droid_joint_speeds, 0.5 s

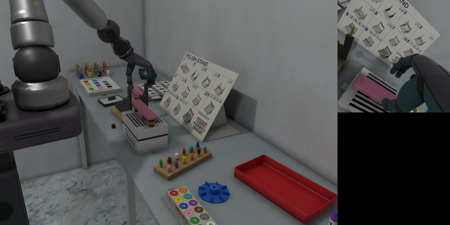R joints -84 27 -61 131 43 5 -8, 424 154 227, 0 0 -100, 100 -4 0, 54, tips 15 13 124, 24 81 125, 6 81 125, -10 40 66, -21 39 59. Torso joints 749. Base. Camera -23 -860 599, 45 80 -40, 87 -49 1

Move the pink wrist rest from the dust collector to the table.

[0.74, -0.11, 0.72, 0.08, -0.10, -0.34, -0.05, 0.44, 0.000, 0.000, 0.000, 0.000, 0.000, 0.000, 0.000, 0.000, 0.000, 0.000, 0.000, 0.000, 0.000, 0.000, 0.000, 0.000, 0.000, 0.000, 0.000]
